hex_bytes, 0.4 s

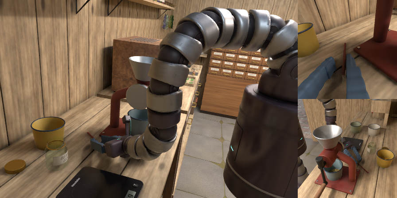R -145 500 812, -63 36 69, 73 -1 68, 33. Camera 522, 3 35 94, 100 -9 0

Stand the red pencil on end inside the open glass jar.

7F57FC80E800800800B82
